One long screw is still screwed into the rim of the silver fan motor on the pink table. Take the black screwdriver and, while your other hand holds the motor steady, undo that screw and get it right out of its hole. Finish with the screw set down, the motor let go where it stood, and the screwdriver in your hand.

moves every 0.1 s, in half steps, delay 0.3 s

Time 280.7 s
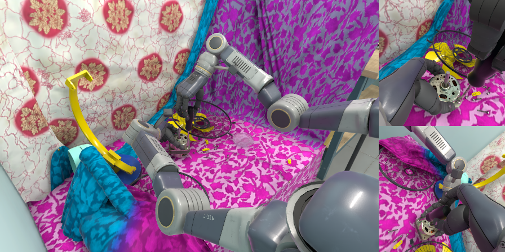C536 R500623432491599495427490432021t515528624i524564626m506565625r490542559l478541554e572606407 L488655437562576518528500404068t515494625i524412626m506411626r489457556l478458551e496619332

Rt500505499i500496499m500498499r500500499l501500500
R502498498t500504499i500497499m500499499r500500501
Rt500502500i500499500m500499500r500500501l500500501
Rt500499500i499501500m500501500l499500500
Rt500498500i499502500m500502500
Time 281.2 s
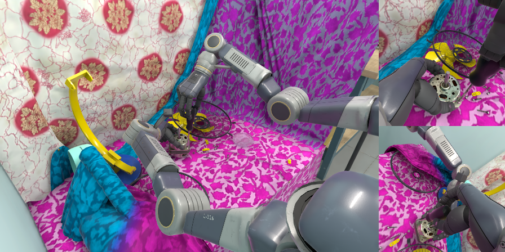C536 R501623432489599493435488425021t515528624i524563625m506565625r490542557l478541552e572601409 L488655437562576518528500404068t515494625i524412626m506411626r489457556l478458551e496619332

Rt500497500i500504500m500503500
Rt500496500i500505500m500504500
Rt500490500i500512500m500511500r500498503l501500501 Lt503457491
Rr500498504l502497503
Rr500499503l501499503
Rr500500502
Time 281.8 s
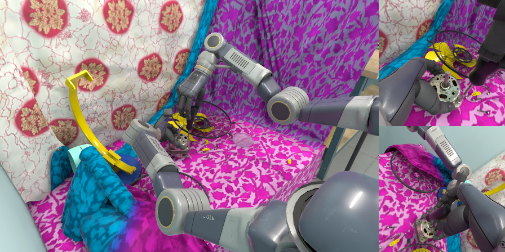C536 R501623432489599493435488425028t515524625i524567626m506568625r490543558l477541552e572601409 L488655437562576518528500404068t515494625i524412626m506411626r489457556l478458551e496619332

Rr500500502l500500502
hold
Rr500500502l500500502
Rr500500502l500500502
Rr500500502
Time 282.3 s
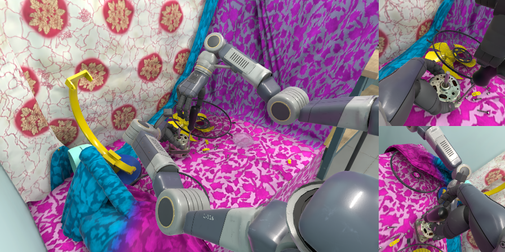C536 R501623432489599493435488425047t515516625i523577625m506578625r490541562l478540555e572601409 L488655437562576518528500404068t515494625i523412626m506411626r489457556l478458551e496619332

Rr500500502l500500502
hold
R502500498500504500500l501500501
R504498500498528498500
R506498500494554498500
R506498500490580495500
